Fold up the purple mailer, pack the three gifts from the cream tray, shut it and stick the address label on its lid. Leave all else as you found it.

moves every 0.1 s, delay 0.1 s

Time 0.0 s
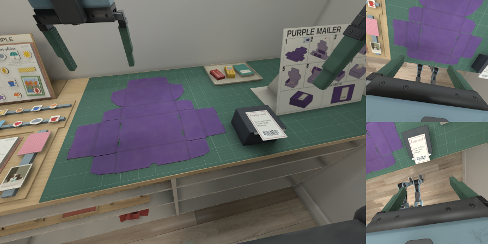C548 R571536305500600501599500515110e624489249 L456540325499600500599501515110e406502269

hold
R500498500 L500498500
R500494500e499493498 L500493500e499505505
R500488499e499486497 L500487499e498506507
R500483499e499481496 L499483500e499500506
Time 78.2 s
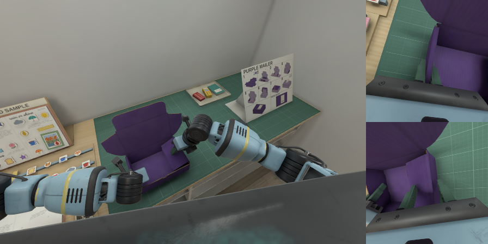C548 R494648337469591526585515550052e582605295 L446655312472582550589503546009e389588271

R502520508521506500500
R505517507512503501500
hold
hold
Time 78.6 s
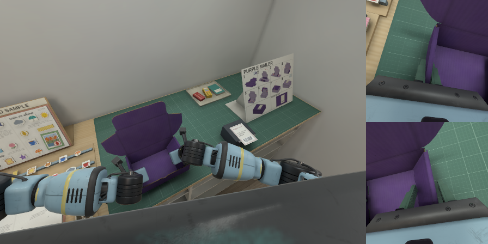C548 R494653338473582550589501546052e583609290 L446655312472582550589503546009e389588271

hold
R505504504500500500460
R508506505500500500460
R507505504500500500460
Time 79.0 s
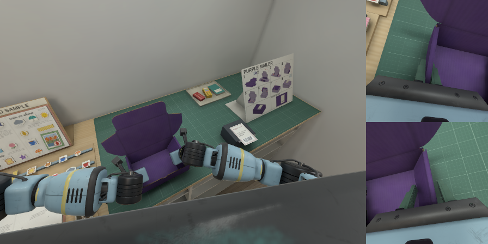C548 R496654339473582551589500546044e584609289 L446655312472582550589503546009e389588271

R503503503500500500463
hold
R501500502 L498509500
R499499500
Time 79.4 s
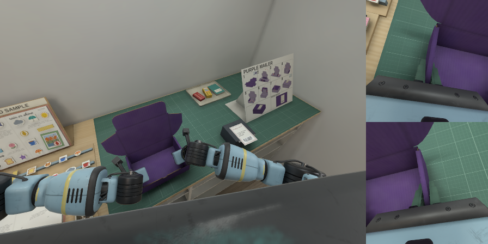C548 R497655340473582551589500546010e585609289 L446655312471582550589503546009e389588271

R498498500
R498496500
R498495500
hold
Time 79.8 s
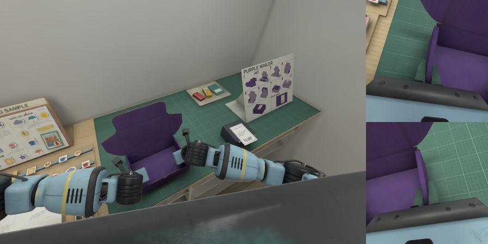C548 R497655340474582551589499546009e585609289 L446655312472582551589502546009e389588271

R498497500499500501500
hold
hold
R499503500499500501507 L498510500500499501507
R500509500 L499511500502500499500
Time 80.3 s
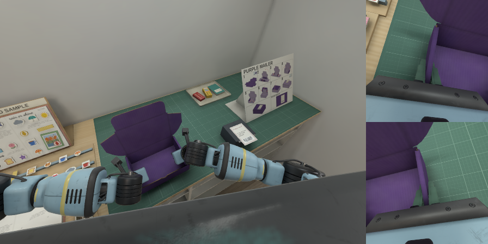C548 R497654340475582552589499546009e585608289 L446655312472582551589502546009e389588271

R500511500 L499511500502501499500
R500511500 L499511500
R500514500
R500515500
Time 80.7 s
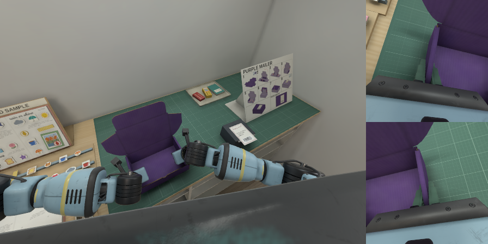C548 R497656341474581552589499546009e584609289 L446655313473581551589501546009e388588271

R500516500
R500517500
R500518500
R500518500
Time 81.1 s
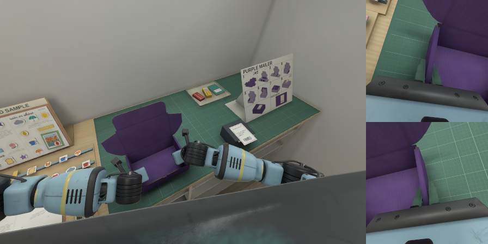C548 R497657341474582551589499546010e584609290 L446656313473582551589501547009e388588271

hold
R499516501501500501507
R499510501e502502499 L498508500
R499505501 L498506500e499500500
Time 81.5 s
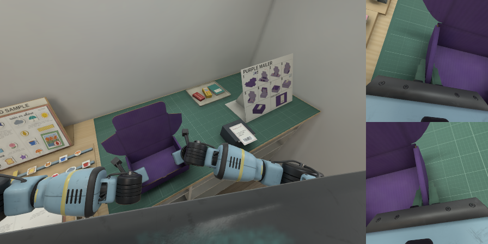C548 R497657340475583550589499546010e584609289 L446656313473582551588501547009e388588271

R500504501 L498505500
R500503501
hold
hold
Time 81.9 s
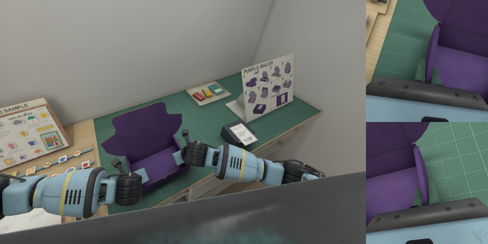C548 R497656339475583550589500546010e584609289 L446655311473582551589501546009e388588271

hold
hold
R499504501501500501531 L498505500501502500531
hold
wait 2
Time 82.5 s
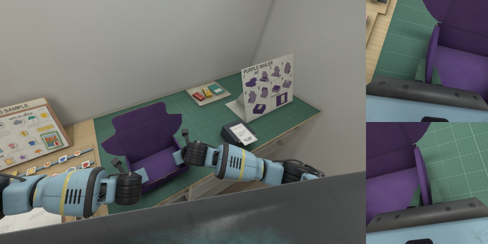C548 R497656340474583550589500546026e584608289 L446655312473582551589501546009e388588271

hold
hold
hold
hold
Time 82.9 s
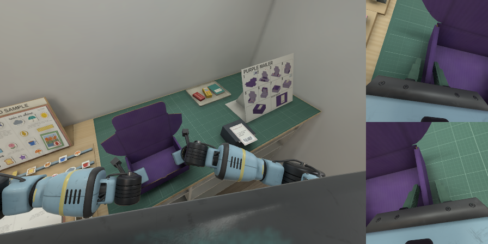C548 R497656340474582550589500546041e584608289 L446655312474582551589500546037e388588271

hold
hold
R501497500 L498496500
R501481500 L498480499
R501464500 L499462500e493484504
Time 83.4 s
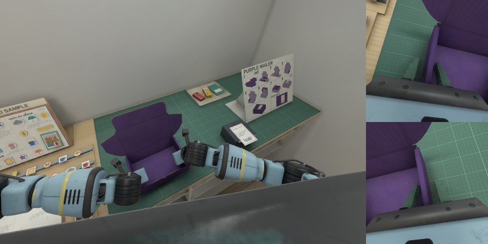C548 R497656339474583550589500546041e585608289 L446655311474582551589500546040e388587270

R501456499 L500453499e494479507
R508454498499501499500 L492456495496502499500e484474499
R520454494496503498500 L476465487487505496500e466467482
R536457491493506497500 L457477478478508493500e451460461
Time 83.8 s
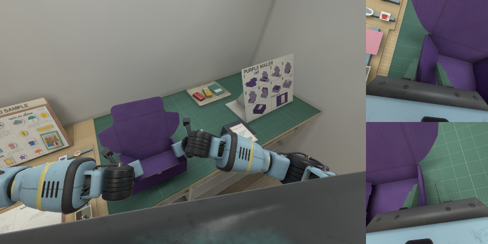C548 R498637339474582550589500546042e586603294 L445636311475583551590500544041e383578271

R550464488490509496500 L444490469471511491500e448460443
R570467494489512493500 L430500465468509494500e455465437
R502499501500500500489 L505500503503499501500e504503505
R493496495
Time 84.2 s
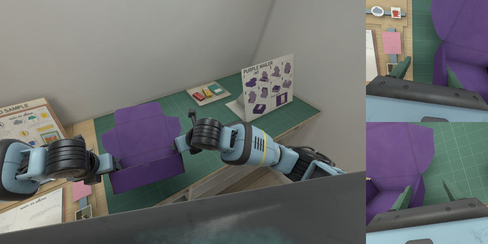C548 R503625335476586546591504541068e589600296 L426630300493598518596502529069e365563253

hold
hold
hold
hold
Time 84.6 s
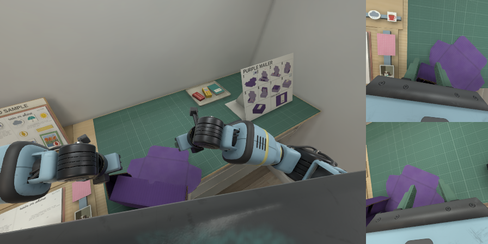C548 R501624334472585545590506543058e588600296 L436628305490594533595499532040e369567260

hold
R503506489489505497496 L495491508
R503510475478510495500 L488482515500500499500
R501510470474512494500e479504505 L483479513500499496500
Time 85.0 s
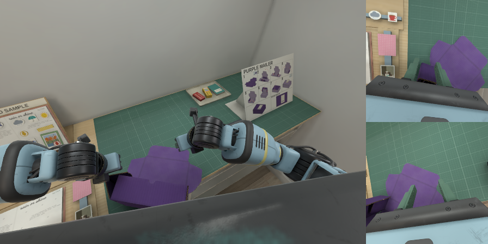C548 R502625332475588540591507540054e587600296 L435627306490594533595499531040e369566260

R502511469473512494500e485496510 L480483505499498494500
R503509469473512494500e492487514 L478488496499498490500
R503508469473512494500e496483514 L478492487499497487500
R503508468473512493500e498483513 L477495482499496486500
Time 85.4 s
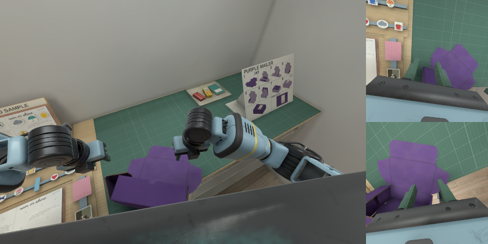C548 R503629318487599505598512519054e581599300 L427619309499595532594490534040e363560250

R502508468472512493500e500485511 L477496481499496486500
R502507468472513494500e501488509 L478496482499497486500
R501506469474513495500e501498501 L481496485499497488500
R500509466477510495500 L489498491499498493500
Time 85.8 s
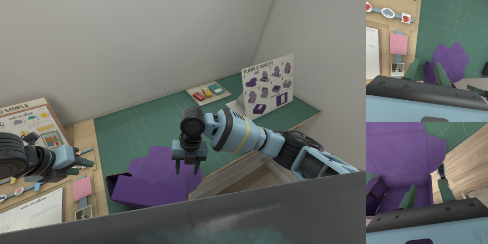C548 R503632304494594467600505496054e581592305 L417617301517593531587471539040e356554228

R498512464482508496500
R497514469490505498500 L500501500
R497513477
R498508487
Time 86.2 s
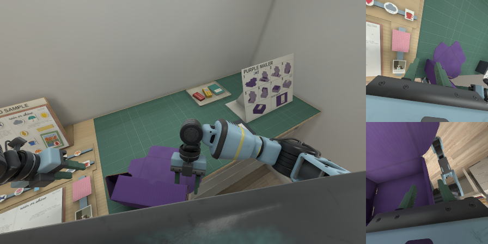C548 R502638288493583444599497483054e580599300 L414616299522592531585466541040e355552222

hold
hold
hold
hold
hold
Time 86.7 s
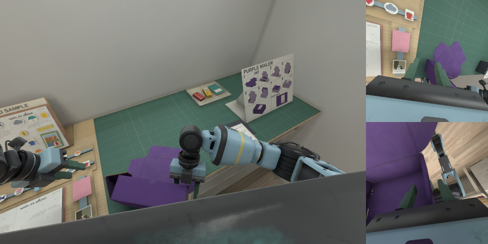C548 R502639286493583444599497483054e581600299 L414616299522592531585466541040e355552222

L500499499
hold
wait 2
R500504497500500500460
R499508495500500500460
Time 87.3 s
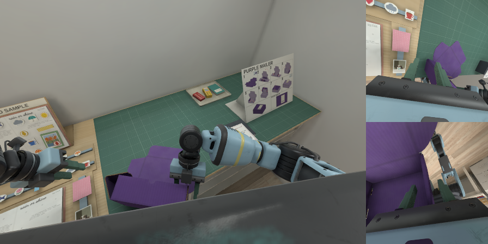C548 R502639286493583444599497483054e581600299 L414616298522592531585466541040e355552222

R499506496500500500460
R500501499500500500463
R500500500
hold
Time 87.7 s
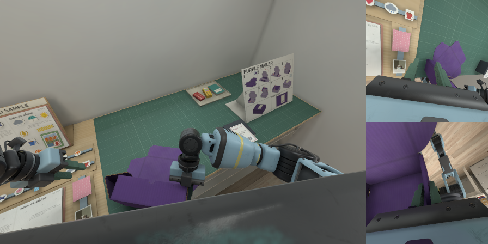C548 R502641285493583444599497483010e581601298 L414616298522592531585466541040e355552222

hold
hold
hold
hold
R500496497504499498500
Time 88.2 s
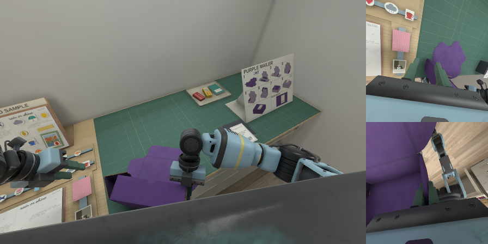C548 R502641285492583444599498483009e581601298 L414616298522593531585466541040e355552222

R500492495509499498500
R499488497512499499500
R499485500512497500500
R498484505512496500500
